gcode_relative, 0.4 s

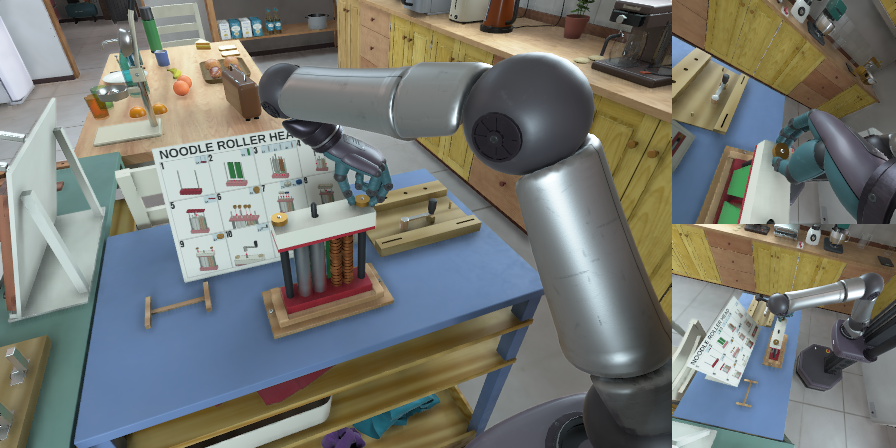R 534 128 241, -1 -1 -100, -26 -97 1, 19, tips 16 31 124, 23 64 124, 7 65 125, -10 42 57, -21 40 52. Base. Camera -16 361 645, 75 -25 -61, -34 -94 -3

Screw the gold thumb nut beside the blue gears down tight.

G91 G1 X-0.6 Y-0.1 Z0.2 A-0.1 B-0.1 C-0.2 S4.3
M100 (ring) -0.1 1.0 -0.9
M100 (little) -0.4 0.9 -0.8
